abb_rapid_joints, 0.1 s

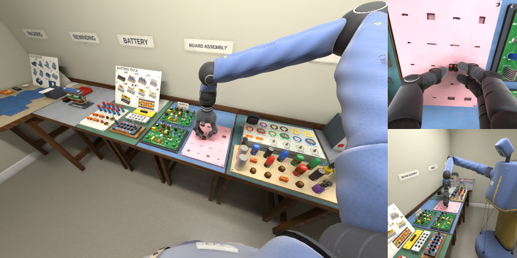R joints 113 34 -117 118 -69 9 109, 665 -145 875, 0 0 -100, 45 89 0, 21, tips 0 -22 177, 15 21 178, -15 21 178. Torso joints 603. Base. Head -7 43. Camera 138 -15 1423, 72 -9 -68, -12 -99 0
MoveAbsJ [112.6,34.2,-117.0,118.4,-69.3,9.4,108.6], vmax, fine, tool0;
g_MoveTo 20.5;
Set_thumb [0.0,-22.4,176.7];
Set_index [15.2,20.6,178.3];
Set_middle [-15.2,20.7,177.9];
Set_torso [602.6];
Set_base [0.0,0.0,0.0];
Set_head [-7.1,42.9];

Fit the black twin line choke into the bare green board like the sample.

MoveAbsJ [111.3,34.1,-117.3,118.2,-68.9,8.1,108.5], vmax, fine, tool0;
g_MoveTo 23.1;
Set_thumb [0.0,-23.6,176.6];
Set_index [15.2,22.1,178.3];
Set_middle [-15.2,22.2,177.9];
Set_base [0.1,0.0,0.0];
Set_head [-7.0,43.0];
